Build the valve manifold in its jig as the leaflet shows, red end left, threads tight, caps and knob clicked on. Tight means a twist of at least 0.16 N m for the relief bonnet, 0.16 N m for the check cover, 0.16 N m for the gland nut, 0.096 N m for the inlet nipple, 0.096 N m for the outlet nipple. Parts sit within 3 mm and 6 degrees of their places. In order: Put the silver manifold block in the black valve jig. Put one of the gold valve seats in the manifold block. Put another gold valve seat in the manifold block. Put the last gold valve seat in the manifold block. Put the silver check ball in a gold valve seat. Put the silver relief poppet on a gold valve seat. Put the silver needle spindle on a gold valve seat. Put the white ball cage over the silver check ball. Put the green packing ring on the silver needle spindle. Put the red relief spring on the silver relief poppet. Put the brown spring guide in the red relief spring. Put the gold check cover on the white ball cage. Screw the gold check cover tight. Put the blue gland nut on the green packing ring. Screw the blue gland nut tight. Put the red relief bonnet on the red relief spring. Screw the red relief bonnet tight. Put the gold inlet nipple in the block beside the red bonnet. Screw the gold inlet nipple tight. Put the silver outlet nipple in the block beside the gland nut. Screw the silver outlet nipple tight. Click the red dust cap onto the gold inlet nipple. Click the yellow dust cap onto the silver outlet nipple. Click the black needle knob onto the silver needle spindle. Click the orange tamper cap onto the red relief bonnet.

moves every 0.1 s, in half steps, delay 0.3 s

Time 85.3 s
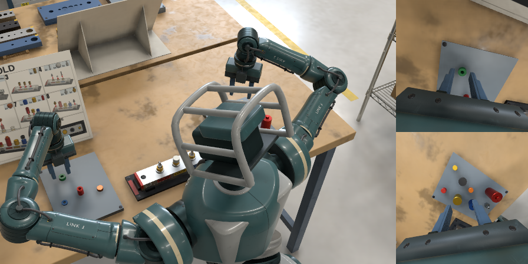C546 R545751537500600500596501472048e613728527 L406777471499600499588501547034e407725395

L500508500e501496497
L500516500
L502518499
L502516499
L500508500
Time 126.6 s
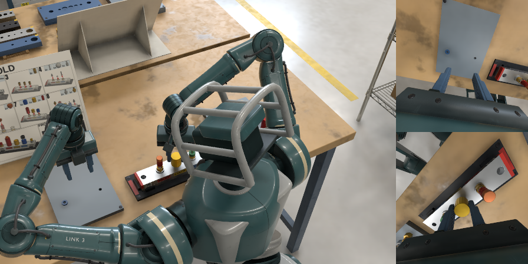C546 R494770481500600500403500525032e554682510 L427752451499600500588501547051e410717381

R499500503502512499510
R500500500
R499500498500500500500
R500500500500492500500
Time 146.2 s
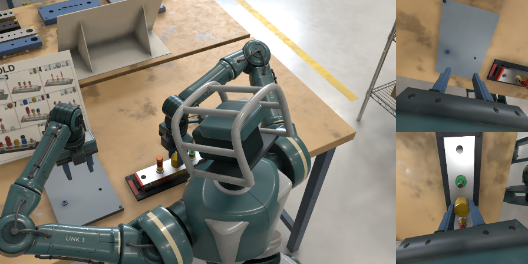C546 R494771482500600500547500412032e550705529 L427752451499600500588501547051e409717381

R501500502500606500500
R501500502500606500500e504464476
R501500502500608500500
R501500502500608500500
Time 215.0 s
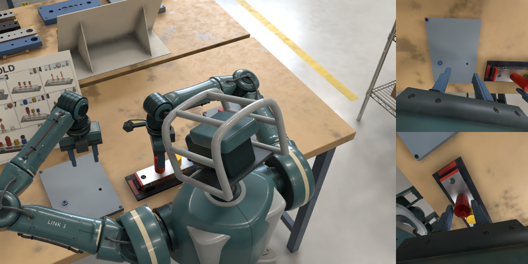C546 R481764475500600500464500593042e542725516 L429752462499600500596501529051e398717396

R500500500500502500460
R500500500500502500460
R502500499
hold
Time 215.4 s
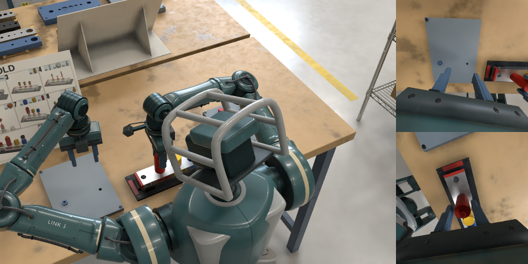C546 R481764475500600500460500591033e542725516 L429752462499600500596501529051e398717396

hold
R502500499500546500500
R502500499500592500500
R502500499499610498500e509472496
R502500499499612498500
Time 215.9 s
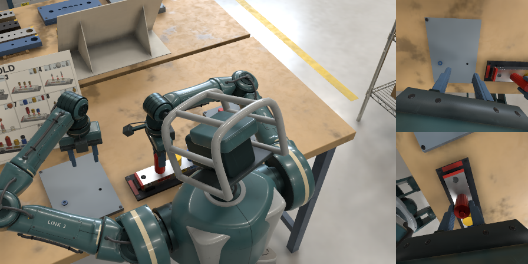C546 R481764475500600500463500593032e542725516 L429752462499600500596501529051e398717396

R502500499499614498500
R502500499499612498500
R502500499499612498500e507470492
R502500499499612498500
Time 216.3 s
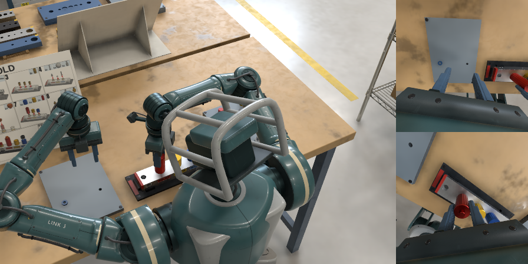C546 R481764475499600500542500591032e544719515 L429752462499600500596501529051e398718396

R502500499499612498500
R502500499499612498500
R502500499499612498500e507468488
R502500499499612498500
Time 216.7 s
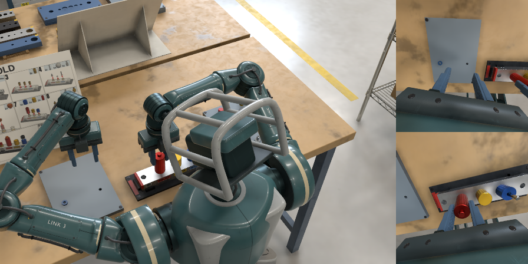C546 R481764475499600500596501529032e545713514 L429752462499600500596501529051e398717396

R502500499499612498500
R500500500499612498500e505466482
R500500500499612498500
R500500500499612498500
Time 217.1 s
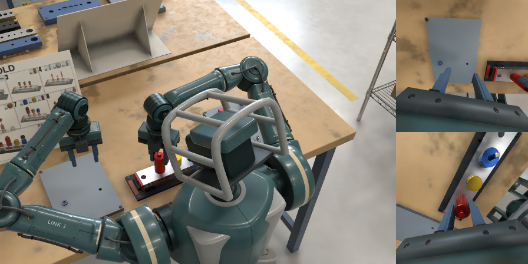C546 R481764475499600500586501449032e547706511 L429752462499600500596501529051e398717396

R500500500499612498500e506464477
R501500502499612498500
R501500502500612500500
R501500502500612500500
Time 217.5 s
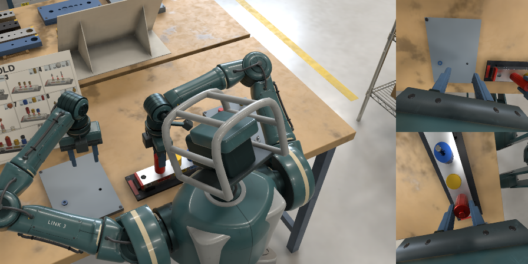C546 R481764475500600500509500400032e548699506 L429752462499600500596501529051e398718396

R501500502500612500500e504462467
R501500502500612500500
R501500502500612500500
R501500502500612500500
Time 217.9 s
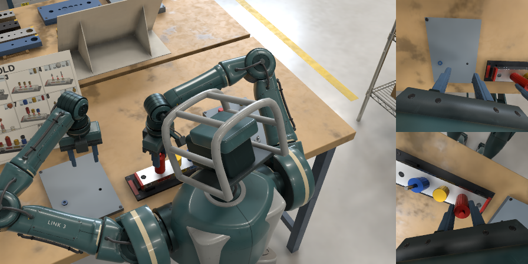C546 R481764475500600500441500420032e549691500 L429752462499600500596501529051e398718396

R501500502500612500500
R502500504500608500500e498464450
R502500504500598500500
R502500504502582499500
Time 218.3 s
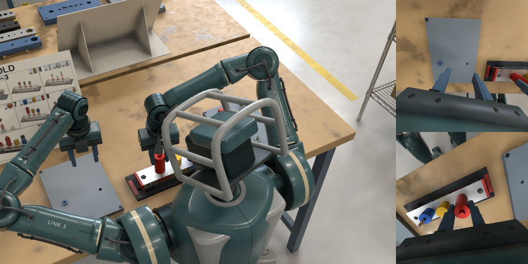C546 R481764475500600500400500490032e549683492 L429752462499600500596501529051e398718396

R502498504502556499500
R502498504502530499514
R502498504502512499510
hold
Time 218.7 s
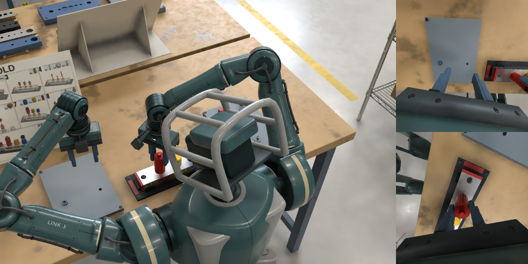C546 R481764475500600499416500554032e549678483 L429752462499600500596501529051e398718396

R500500500
R499500498500492500500
R499500498500454500500
R500500500500412500500
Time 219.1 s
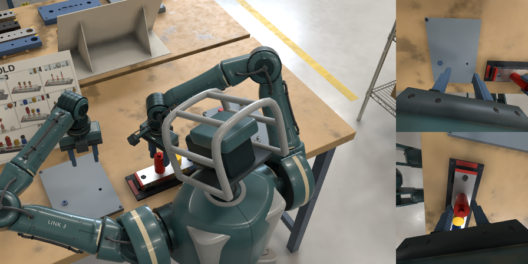C546 R482764475500600500422500562042e549677482 L429752462499600500596501529051e398718396

R501502502500392500500
R500502500500388500500
R501500497500390500500
R500500500500390500500
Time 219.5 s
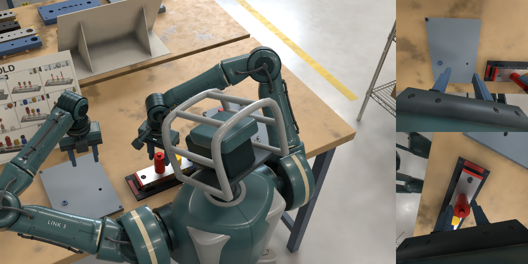C546 R481764475500600500403500523042e550682490 L429752462499600500596501529051e398718396

R500502500500390500500
R500502500500388500500e495534531
R500500500500388500500
R499500498500390500500
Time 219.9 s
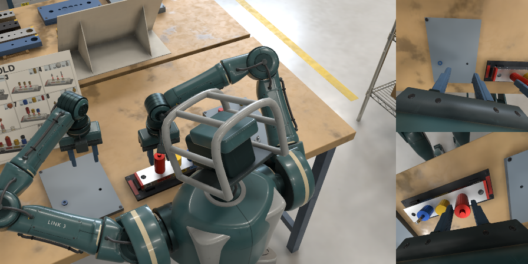C546 R482764475500600500417500444042e549690500 L429752462499600500596501529051e398718396

R499500498500390500500
R500500500500390500500
R500500500499390498500e495532521
R502500499499388498500
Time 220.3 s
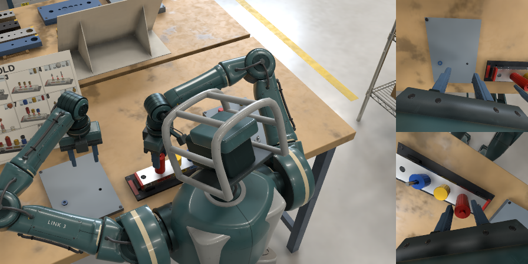C546 R481764475500600500486500401042e548698506 L429752462499600500596501529051e398718396

R499500498500388500500
R500502500498390501500
R500502500498390501500e495528513
R500500500500390500500
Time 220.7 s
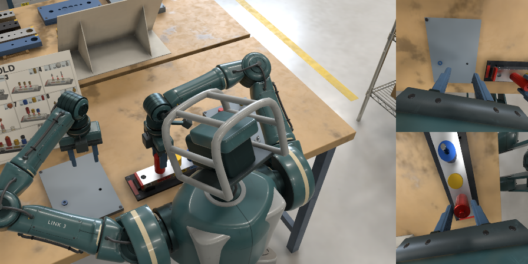C546 R481764475500600500564500423042e547706510 L429752462499600500596501529051e398718396

R500500500500390500500
R499500498500388500500
R500500500500388500500
R502500499500388500500e495522507
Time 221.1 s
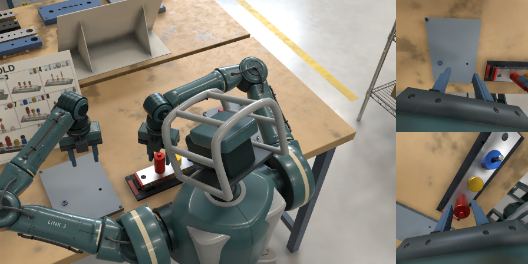C546 R481764475500600500600500504042e546712513 L429752462499600500596501529051e398718396

R500500500500390500500
R500500500500390500500
R500502500500388500500
R500500500500388500500
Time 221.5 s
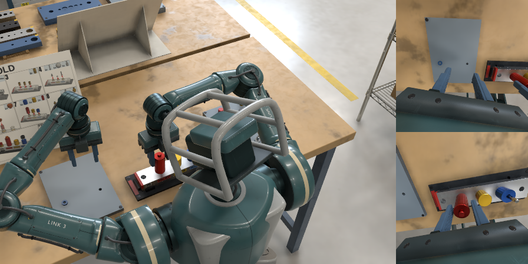C546 R481764475500600500564500577042e544718515 L429752462499600500596501529051e398717396

R499500498500390500500
R499500498500398500500e494514501
R500500500500436500500
R500500500500476500500
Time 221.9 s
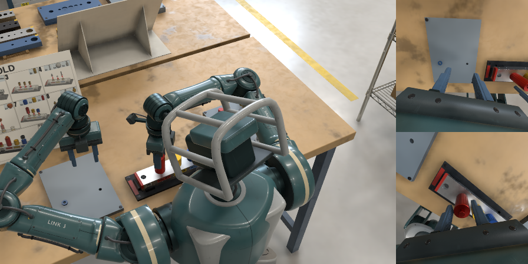C546 R481764475500600500487500599042e542724516 L429752462499600500596501529051e398717396

R500500500
R500500500500500500460
R500500500500500500460
R500500500500500500462
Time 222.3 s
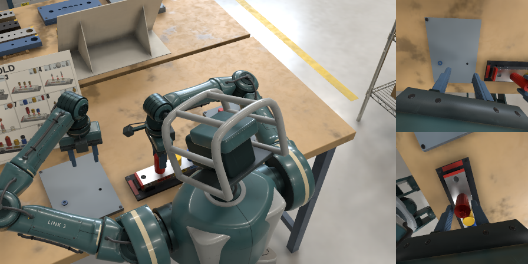C546 R481764475500600500459500591042e542725516 L429752462499600500596501529051e398718396

hold
hold
hold
R502500499500546500500
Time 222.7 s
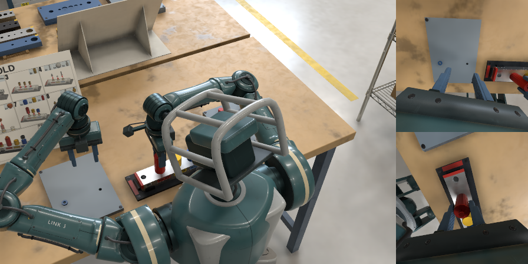C546 R481764475500600500459500591032e542725516 L429752462499600500596501529051e398718396

R502500499500594500500
R502500499499612498500
R502500499499612498500
R502500499500612500500e508472494
R502500499499612498500
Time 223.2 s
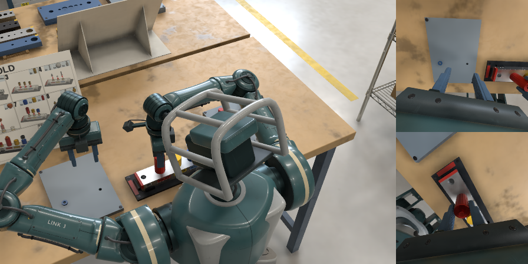C546 R481764475500600500502500600032e543722516 L429752462499600500596501529051e398718396

R500500500499612498500
R500500500500614500500
R500500500500614500500e509466491
R500500500501612497500
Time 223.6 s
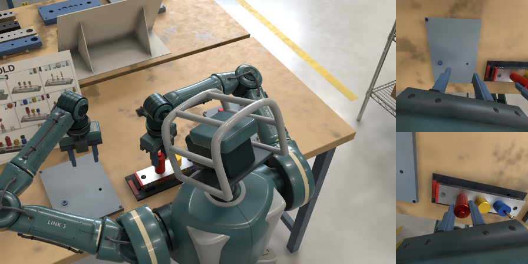C546 R481764475500600500575500566032e544717515 L429752462499600500596501529051e398718396

R502500499502612499500
R502500499502612499500
R501500502499612498500e508466485
R501500502499612498500
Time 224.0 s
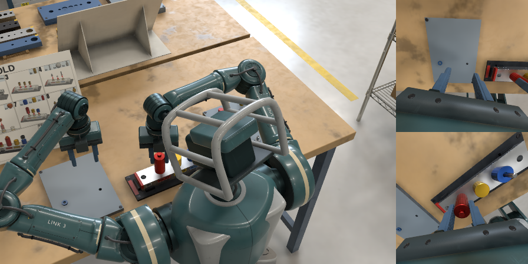C546 R481764475499600500598501478032e546710513 L429752462499600500596501529051e398717396

R501500502501612497500
R503500501501612497500
R503500501501612497500e506462477
R501500502499612498500
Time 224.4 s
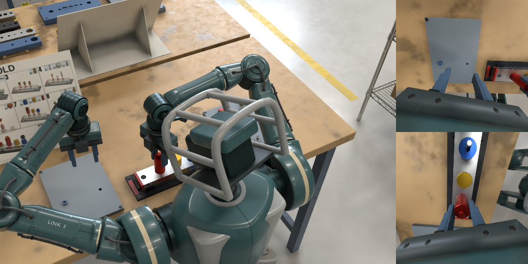C546 R481764475499600500558500419032e548704509 L429752462499600500596501529051e398717396

R501500502500614500500
R501500502500614500500
R501500502499612498500e504460467
R501500502500612500500
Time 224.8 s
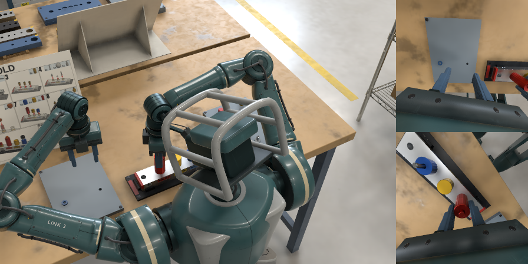C546 R481764475500600500479500402032e549696505 L429752462499600500596501529051e398717396

R501500502502612499500
R501500502502612499500
R501500502502612499500
R501500502502610499500
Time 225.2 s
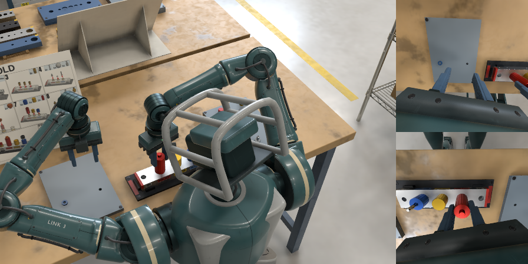C546 R481764475500600500413499451032e549688497 L429752462499600500596501529051e398717396

R501500502502598499500
R502500504500582500500
R502500504500556500500
R502500504501530497515
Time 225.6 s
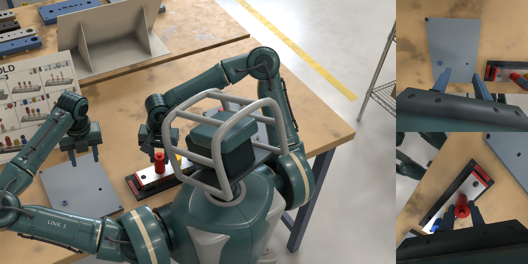C546 R481764475499600500405499530032e549681488 L429752462499600500596501529051e398717396

R501500502501512497510
R500498500500504500500
hold
R500500500
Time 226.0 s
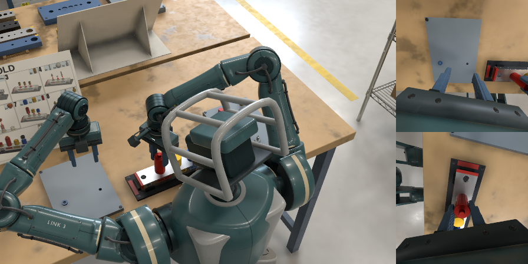C546 R482764475500600500421500562042e549679485 L429752462499600500596501529051e398717396

hold
hold
hold
R500500500500492500500
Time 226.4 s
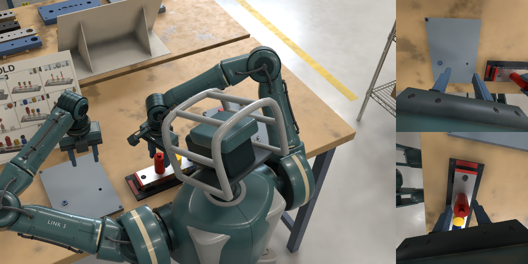C546 R482764475500600500422500563042e549679485 L429752462499600500596501529051e398717396

R500500500500456500500
R500500500500420500500e503520532
R500500500500402500500
R499500498500398500500
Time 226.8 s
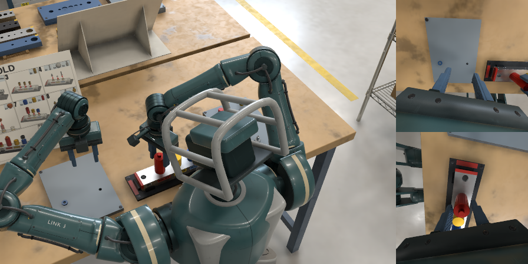C546 R481764475500600500414500551042e549680486 L429752462499600500596501529051e398717396

R499502498500398500500
R500502500500398500500
R500500500500398500500
R500500500500398500500
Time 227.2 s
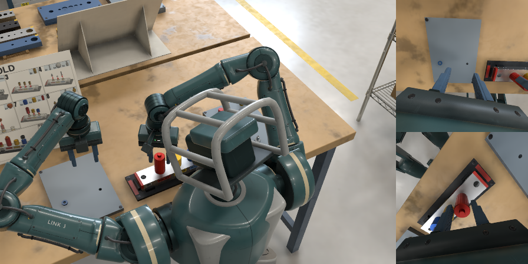C546 R481764475500600500401500489042e549686495 L429752462499600500596501529051e398717396

R500500500500398500500e498532528
R500500500499398498500
R500500500499398498500
R500500500498398501500
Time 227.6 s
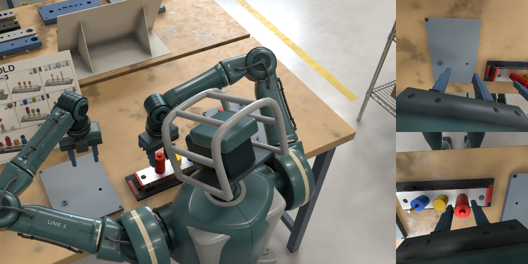C546 R481764475500600500436500423042e549694503 L429752462499600500596501529051e398718396

R502500499498398501500e499528521
R502502499500398500500
R499502498500398500500
R499500498500396500500
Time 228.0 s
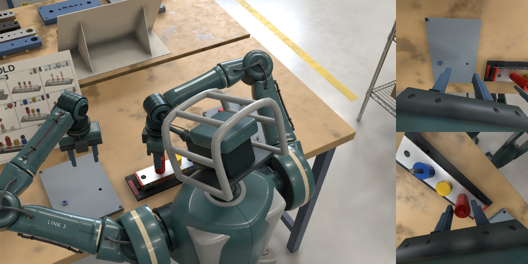C546 R481764475500600500507500400042e548701508 L429752462499600500596501529051e398717396

R500500500500398500500
R500500500500398500500e495526512
R500500500498398501500
R500500500498398501500
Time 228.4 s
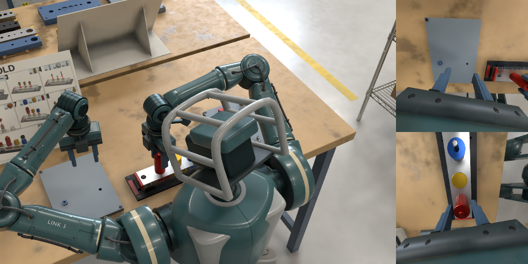C546 R481764475500600500575500433042e546708512 L429752462499600500596501529051e398717396

R500500500500398500500
R500500500500404500500e492522506
R500500500500440500500
R500500500500478500500
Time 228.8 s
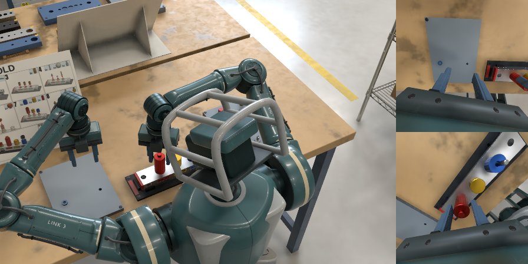C546 R482764475500600500600500503042e545714514 L429752462499600500596501529051e398718396

hold
R499500498500500500460
R500500500500500500460
R500500500500500500463
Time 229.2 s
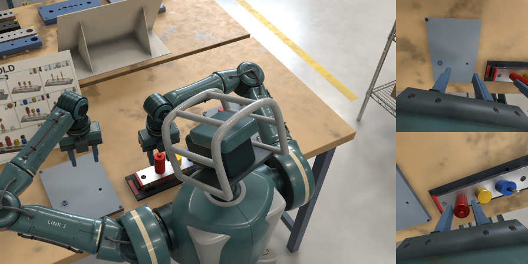C546 R482764475500600500592500539042e545716515 L429752462499600500596501529051e398717396

hold
hold
hold
R500500500500542500500
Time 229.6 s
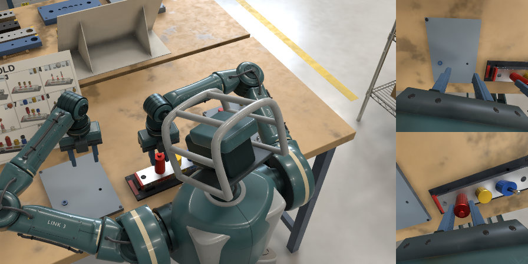C546 R481764475500600500592500539032e545716514 L429752462499600500596501529051e398717396

R501500502500584500500
R501502502500600500500e508470489
R501502502501600497500
R501502502501600497500
R501502502502600499500
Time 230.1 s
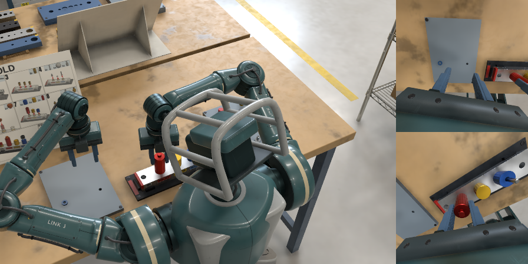C546 R481764475499600500600501492032e546712513 L429752462499600500596501529051e398718396

R503502501500602500500
R503502501499602498500e507466483
R503502501501600497500
R503502501501600497500
